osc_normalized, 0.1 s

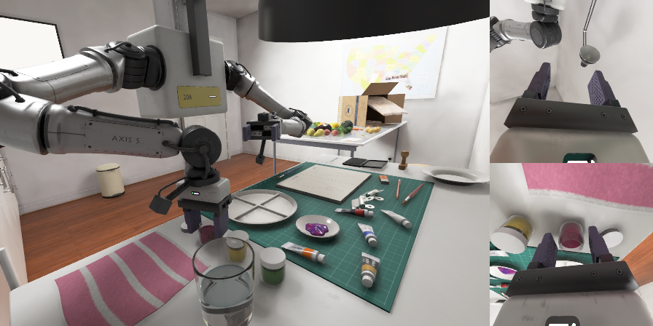R 398 -311 793, 0 0 -100, -97 -23 0, 54. L 396 -95 958, 37 -93 -1, 93 37 0, 65. Base. Camera 712 -590 1042, -58 77 -27, 81 59 -5

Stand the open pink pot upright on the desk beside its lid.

[-0.001, 0.001, 0.091, 0.000, 0.000, 0.000, -0.15, 0.000, 0.000, 0.000, 0.000, 0.000, 0.000, -0.38, 0.000, 0.000, 0.000]
